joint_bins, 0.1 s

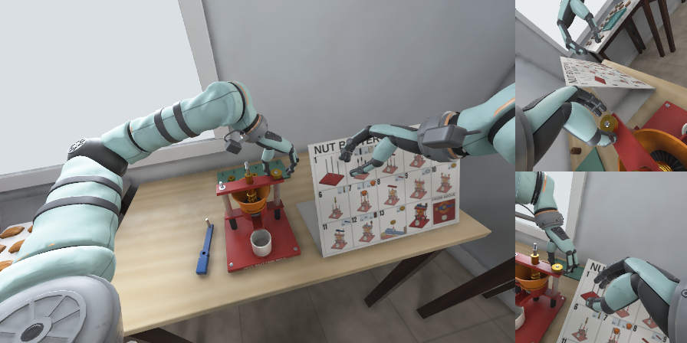R joints 97 57 -56 112 99 -62 78, 492 24 1108, -11 49 -86, 85 49 17, 26, tips 13 20 105, 20 59 105, 6 59 105. L joints 82 77 -48 114 124 -79 23, 489 173 1045, -1 0 -100, -55 84 0, 38, tips 9 -12 105, 18 -62 106, 3 -62 105. Torso joints 193. Base. Head 28 29. Camera 177 45 1323, 66 41 -63, 46 -88 -9

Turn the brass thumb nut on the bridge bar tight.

128 127 128 127 128 128 127 83 128 128 128 128 128 128 128 128 128 125 130 129 124 131 128 121 104 128 128 128 128 128 128 128 128 128 128 128 128 128 128 128
